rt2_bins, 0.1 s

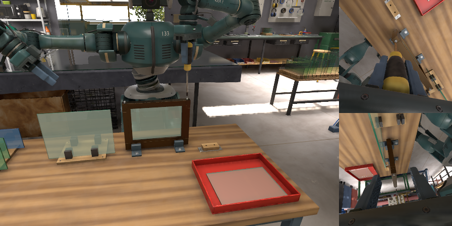R 391 -376 1077, -9 65 -76, -99 -14 0, 53. L 389 101 1130, 1 2 -100, 66 -75 -1, 29. Base. Camera 1179 -112 1279, -90 17 -41, 18 98 1

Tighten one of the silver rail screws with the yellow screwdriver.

0 128 128 128 128 128 128 133 128 128 128 128 127 172 252 128 128 128
